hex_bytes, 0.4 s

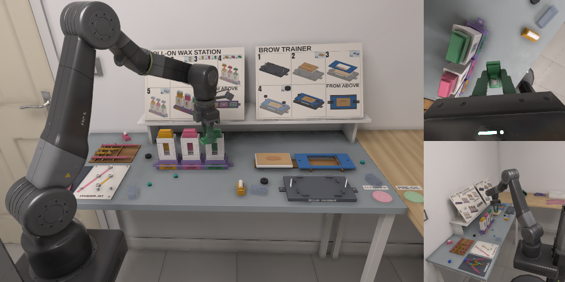R -38 485 914, 0 100 -1, 44 -1 -90, 25. Base. Camera 1504, -2 48 88, 100 5 0

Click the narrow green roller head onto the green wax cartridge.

9706446AC8107FCB76FF9800800800
